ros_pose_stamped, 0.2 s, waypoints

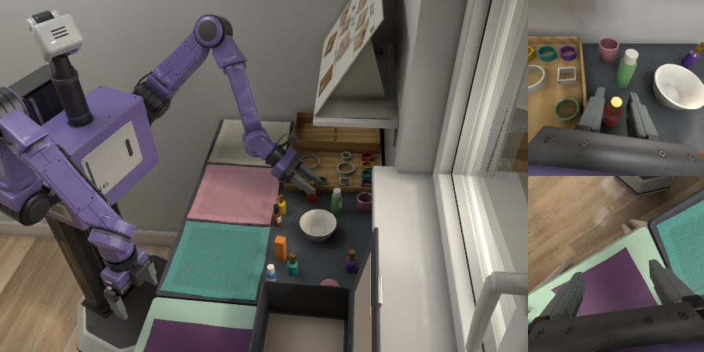R 427 -284 889, 0 0 -100, 0 100 0, 94. L 597 286 825, 84 4 -53, 4 -100 0, 34. Base. Camera 1075 -710 1829, -41 63 -66, 87 49 -7
right_pose: {position: {x: 0.4270, y: -0.2845, z: 0.8892}, orientation: {x: 0.000, y: -1.000, z: 0.000, w: 0.000}}
right_gripper: {position: 0.0940}
left_pose: {position: {x: 0.5970, y: 0.2864, z: 0.8246}, orientation: {x: -0.876, y: -0.018, z: -0.483, w: 0.010}}
left_gripper: {position: 0.0340}
base: {forward: 0.0000, left: 0.0000, turn_left: 0.000}

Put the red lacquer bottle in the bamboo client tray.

right_pose: {position: {x: 0.4269, y: -0.2845, z: 0.8892}, orientation: {x: 0.000, y: -1.000, z: 0.000, w: 0.000}}
left_pose: {position: {x: 0.5970, y: 0.2863, z: 0.8247}, orientation: {x: -0.875, y: -0.018, z: -0.483, w: 0.011}}
left_gripper: {position: 0.0310}
base: {forward: -0.0001, left: 0.0000, turn_left: 0.001}
